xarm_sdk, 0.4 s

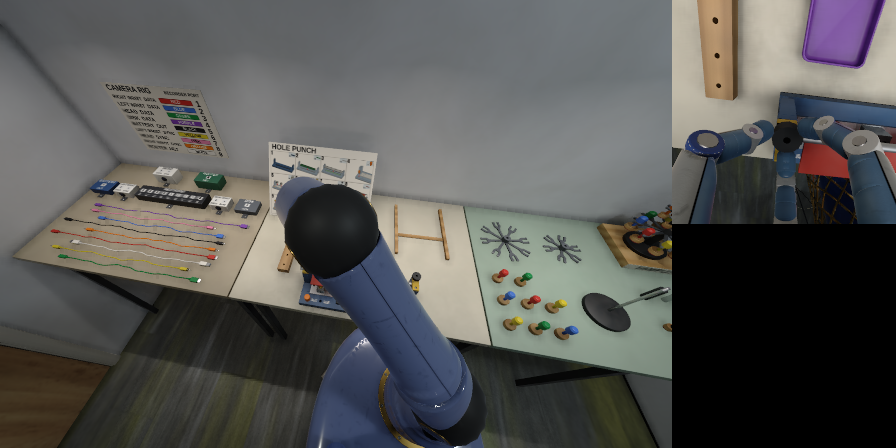R 373 326 123, 3 2 -100, -39 -92 -3, 25, tips 0 -19 147, 19 11 148, -16 11 147. Base. Camera 14 165 790, 61 11 -79, 18 -98 0
arm.set_servo_cartesian([372.9, 325.8, 122.8, -178.1, -1.0, -22.7])
arm.set_gripper_position(147)
arm.move_thumb(0.0, -19.1, 146.8)
arm.move_index(19.5, 11.0, 147.9)
arm.move_middle(-15.6, 11.3, 146.8)
base.move(0.0, 0.0, 0.0)

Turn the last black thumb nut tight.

arm.set_servo_cartesian([373.0, 325.5, 123.0, -178.2, -0.5, 3.9])
arm.set_gripper_position(177)
arm.move_thumb(0.0, -22.5, 146.7)
arm.move_index(21.1, 12.5, 147.1)
arm.move_middle(-18.6, 12.3, 146.8)
base.move(0.1, -0.2, 0.0)
